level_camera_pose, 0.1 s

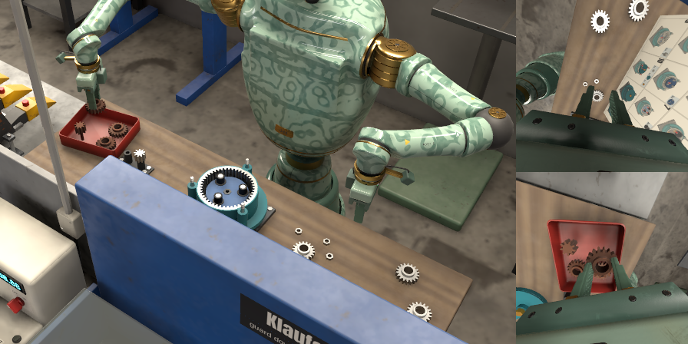R -449 1297 1576, 0 100 0, 9 0 100, 33. L 274 1187 1057, 0 100 0, -40 0 -92, 29. Base. Camera 1404, 2 71 71, 100 -3 0
R388824644500600500509500600033 L568797514500600500460500408029 B500500500

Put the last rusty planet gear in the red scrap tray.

R388825644500600500509500600000
